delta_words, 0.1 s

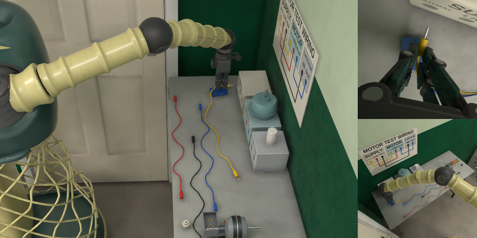R 190 1263 1564, 1 100 0, 4 0 -100, 11. Camera 1323, 0 69 73, 100 0 0

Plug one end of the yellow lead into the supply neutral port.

R right 3 tipaway 0 close 10
